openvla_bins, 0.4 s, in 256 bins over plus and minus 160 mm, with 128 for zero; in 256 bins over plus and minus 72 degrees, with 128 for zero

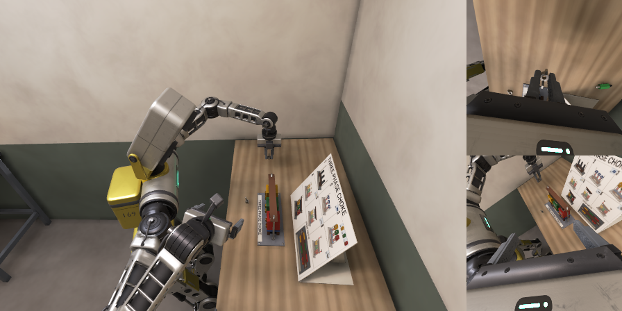R -36 167 743, 30 -5 95, 92 29 -28, 110. L 178 3 1322, 8 77 63, 99 0 -12, 16. Base. Camera 988, -8 -77 -63

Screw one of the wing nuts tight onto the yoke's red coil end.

128 128 128 128 128 128 255 122 142 56 129 147 143 0 128 128 128
